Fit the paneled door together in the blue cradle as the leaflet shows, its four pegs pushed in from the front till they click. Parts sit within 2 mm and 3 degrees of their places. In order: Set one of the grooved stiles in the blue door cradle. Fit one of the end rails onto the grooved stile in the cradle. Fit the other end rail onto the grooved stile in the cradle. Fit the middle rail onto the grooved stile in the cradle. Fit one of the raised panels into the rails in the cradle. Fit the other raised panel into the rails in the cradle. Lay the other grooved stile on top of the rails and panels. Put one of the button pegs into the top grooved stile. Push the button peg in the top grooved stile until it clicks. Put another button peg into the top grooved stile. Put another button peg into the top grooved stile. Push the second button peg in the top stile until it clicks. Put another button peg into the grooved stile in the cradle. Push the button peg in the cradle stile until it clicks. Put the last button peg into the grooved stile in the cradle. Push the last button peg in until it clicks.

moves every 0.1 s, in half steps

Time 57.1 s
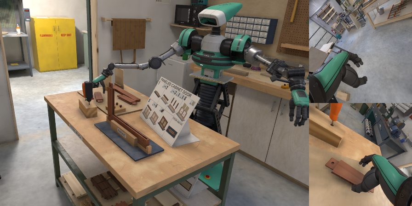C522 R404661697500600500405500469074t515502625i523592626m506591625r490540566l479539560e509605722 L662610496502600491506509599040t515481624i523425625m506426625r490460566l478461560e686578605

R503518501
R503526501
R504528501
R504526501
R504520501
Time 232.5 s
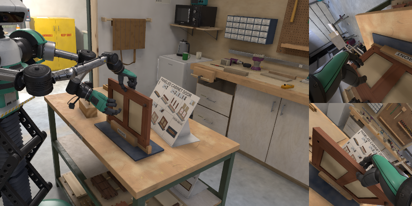C522 R472607555505600506567492574012t520543620i522572625m503568624r490540566l479539560e400572471 L461620531573533560451464580034t515478625i524429626m506429626r490460566l479461559e410580602

L434510573511502539500
L435504577509500539500
L438496580507498538500
L442488583507498538500
L445480586505498539500
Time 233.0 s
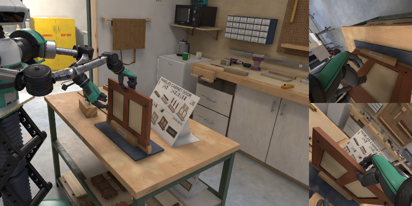C522 R472607555505600506567492574012t520543620i522572625m503568624r490540566l479539560e400572471 L444620552559552562468445577034t515478625i524429626m506429626r490460566l479461559e403576622

L448472589503496539500
L456466593500494538500
L461462596498492539500
L467458596498492537500
L471452596495492535500
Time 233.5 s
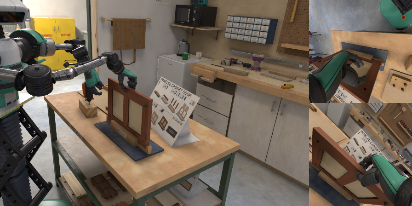C522 R472607555505600506567492574012t520543620i522572625m503568624r490540566l479539560e400572471 L432612577536569563484438577034t515478625i524429626m506429626r490460566l479461559e387569641

L478450596493490536500
L485450598491488535500
R500500500 L492450600488488534500
L499452602488486534500
L507458603486484532500
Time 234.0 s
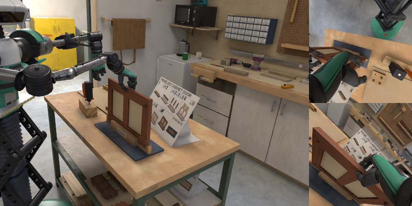C522 R472607555506600506567492574012t520543620i522572625m503568624r490540566l479539560e400572471 L427599603507582557495443582034t515478625i524429626m506429626r490460566l479461559e370564652

L518464602483484531500
L528476600482482527500
L537492597483480525500
L547512590481480519500e521500493
L556530578482482515500e530502488
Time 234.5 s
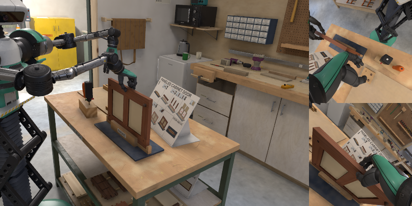C522 R472607556505600506567492574012t520543620i522572625m503568624r490540566l479539560e400572471 L436598628479590539491458591034t515478625i524429626m506429626r490460566l479461559e369563652

L560550564484482508500
L560568552484484503500
L558580540487486498500
L554588528487490494500
L547596520486494490500
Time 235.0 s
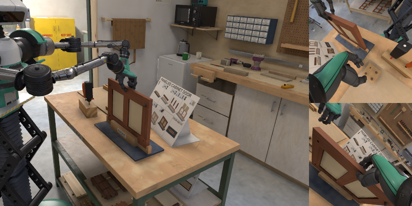C522 R472607556506600506567492574012t520543620i522572625m503568624r490540566l479539560e400572471 L451617639474594522480473594034t515478625i524429626m506429626r490460566l479461559e379567647

L537598515485498486500
L526598514483502482500
L517596513483506480500
L509588514482510479500e506526494
L503580514482512477500
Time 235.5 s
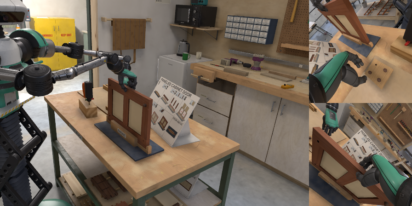C522 R472607556506600506567492574012t520543620i522572625m503568623r490540566l479539560e400572471 L457642643490599507482492598034t515478625i524429626m506429626r490460566l479461559e383576644

L502570512485512480500
L501562508489510485500
L501548504494506489500
L501534502
L500518500499500498500
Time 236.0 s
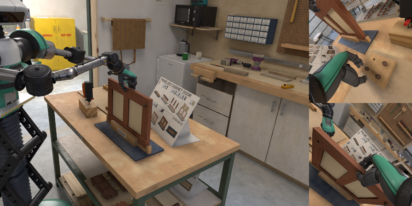C522 R472607556505600506567492574012t520543620i523572625m503568624r490540566l479539560e400572471 L457656644500600500487500599034t515478625i524429626m506429626r490460566l479461559e385583640

hold
hold
hold
L493504492
L487510486
L487518487
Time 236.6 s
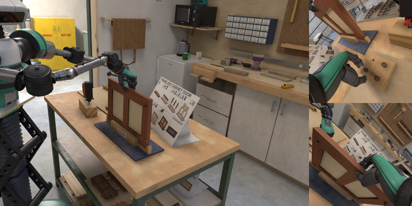C522 R472607556505600506567492574012t520543620i523572625m503568624r490540566l479539560e400572471 L456657643500600499487501599034t515478625i524429626m506429626r490460566l479461559e383583641

L493524492
L497526497
L500522500
L500512500
hold
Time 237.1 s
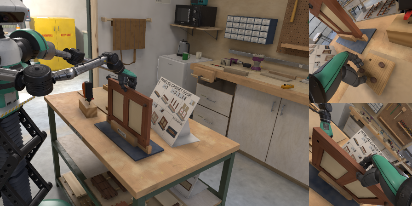C522 R472607556505600506567492574012t520543620i523572625m503568623r490540566l479539560e400572471 L455663642500600499487501599034t515478625i524429626m506429626r490460566l479461559e383586640

hold
Lt500496500i500504500m500504500
L500500500t500494500i500506500m500506500
Lt500494500i500506500m500506500
Lt500495500i500506500m500506500
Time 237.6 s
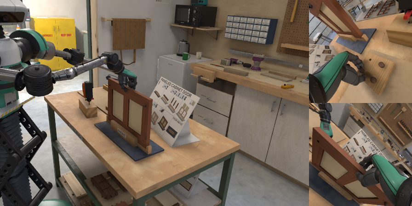C522 R472607556505600506567492574012t520543620i522572625m503568624r490540566l479539560e400572471 L455663642501600499487501599022t515472625i524435626m506435626r490460566l479461559e383586640

Lt500495500i500506500m500506500
Lt500496500i500506500m500506500
Lt500495500i500507500m500506500
Lt500495500i500507500m500506500
Lt500499499i500507499m500506499
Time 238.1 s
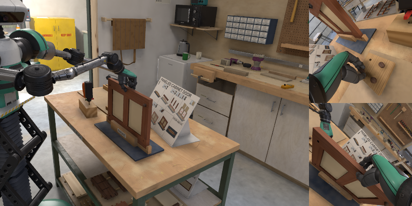C522 R472607556505600506567492574012t520543620i522572625m503568624r490540566l479539560e400572471 L455663642501600499487501599010t515468625i524443626m506442626r490460566l479461559e383586640

Lt500496498i499503498m500502498
Lt501490497i499503498m500503498r500500498l500500498
Lt501486496i499503498m499503498r500500497
Lt501488497l501500497
Li499505498r500500497
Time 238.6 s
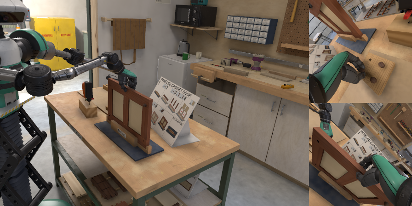C522 R472607556505600506567492574012t520543620i522572625m503568624r490540566l479539560e400572471 L455663642501600499487501599007t515465624i525443626m506443625r491460563l479461557e383586640

Lt501491498i498507498m500505498r500500497l501499498
Ll500500498
Lr500500497l500500498
L500498500
L500488500t501490497m500504498r500500497l500499498
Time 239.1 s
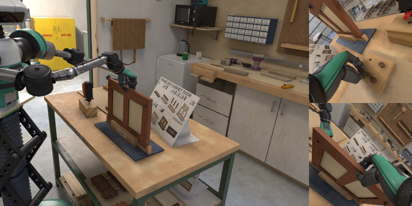C522 R472607556505600506567492574012t520543620i522572625m503568623r490540566l479539560e400572471 L455663642500600499487501599008t515466625i524444626m506444625r491460559l479460554e383586640

L500474500
L502458499501498497500
L506446500503494497500r499499499l500499498
L515428501507488496500
L525416500510484492500
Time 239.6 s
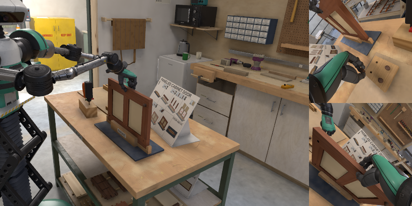C522 R472607556505600506567492574012t520543620i523572625m503568624r490540566l479539560e400572471 L458648642503600503481497598007t515466624i524443626m506444625r490459557l478459551e378579645

L531406498513480489500r500498499
L537400496516476484500
L537396496517474482500e469458521
L536396494517474482500e474464515
L535398492516474480500e479472511
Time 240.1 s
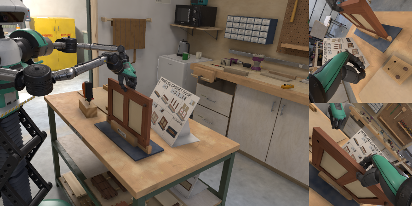C522 R472607556505600506567492574012t520543620i522572625m503568624r490540566l479539560e400572471 L467624642514597519461488591007t515466624i524443626m506444625r490458556l478459551e371569651

L535400490516474480500
L533398493518476477500
L534400495517476475500
L533404497516478473500
L533406497518480473500
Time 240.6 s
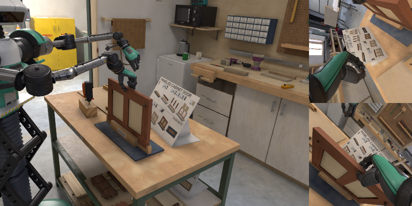C522 R472607556505600506567492574012t520543620i523572625m503568623r490540566l479539560e400572471 L477594641530587540437487576007t515466624i524443626m506444625r490458556l478459551e369565652

L533408504518482471500
L534410512517484469500
L535414522514486468500
L537418528514488466500
L539420533514490466500
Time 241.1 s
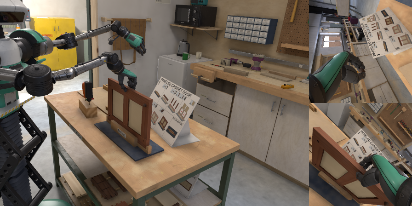C522 R472607556505600506567492574012t520543620i523572625m503568623r490540566l479539560e400572471 L487570647546569556424497565007t515466624i524443626m506444625r490458556l478459551e371563651

L536424532514488466500
L532428521514486468500
L527430504515482470500e515492495
L520438483518480471500e518490492
L509444463518478473500
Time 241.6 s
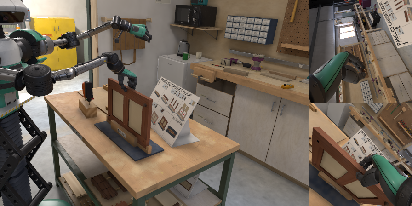C522 R472607556505600506567492574012t520543620i523572625m503568623r490540566l479539560e400572471 L494553650552548570417510555007t515466624i524443626m506444625r490458556l478459551e375561650

L496458444516480473500
L484470434515480470500
L470488424512484466500
L458502419507488466500
L450522420503494465500
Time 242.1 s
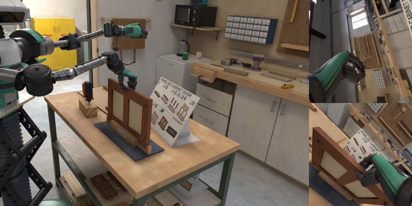C522 R472607555505600506567492574012t520543620i523572625m503568623r490540566l479539560e400572471 L487546630551524583415532543007t515466624i524443626m506443625r490458556l478459551e377564648

L444538422499498465500
L440552428495502466500
L437560433493504467500
L435568440489506468500
L435572444486506471500
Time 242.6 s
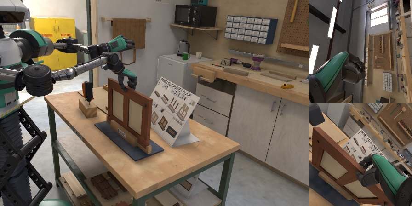C522 R472607555505600506567492574012t520543620i523572625m503568623r490540566l479539560e400572471 L471561611560512579432559543007t515466624i524443626m506443625r490458556l478459551e373569650

L436576448484508472500
L439578451485508474500
L438582453485508474500m500503499r500499499e511532490
L438584455483508474500
L439584457481510475500
